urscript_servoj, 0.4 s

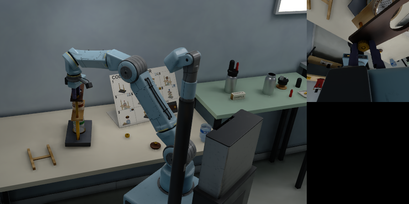R joints -8 34 2 70 -28 91 -38, 633 88 292, -1 -1 -100, 34 -94 0, 24. Torso joints 417. Base. Camera -627 1089 1159, 54 -69 -49, -76 -64 6
servoj([-0.1366, 0.5890, 0.0303, 1.2253, -0.4951, 1.5959, -0.6586])
rq_move(168)
set_torso([0.417])
set_base([0.000, 0.000, 0.0000])

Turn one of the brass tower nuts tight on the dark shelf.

servoj([-0.2122, 0.6083, -0.1063, 1.1936, -0.4227, 1.6141, -0.1120])
rq_move(255)
